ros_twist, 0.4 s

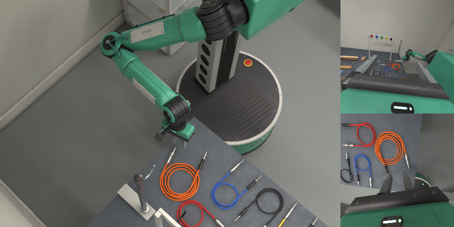R 252 -534 162, 19 -8 -98, -92 -37 -15, 30. L 422 81 604, 1 -99 -13, -100 -1 3, 110. Camera 738 -921 1809, -33 24 -91, 60 80 -1

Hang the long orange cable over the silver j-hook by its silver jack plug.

right_twist: {linear: {x: -0.040, y: -0.042, z: -0.151}, angular: {x: -0.48, y: 0.08, z: 0.28}}
right_gripper: {position: 0.030}
left_twist: {linear: {x: 0.000, y: 0.001, z: 0.000}, angular: {x: 0.00, y: 0.00, z: 0.00}}
left_gripper: {position: 0.110}
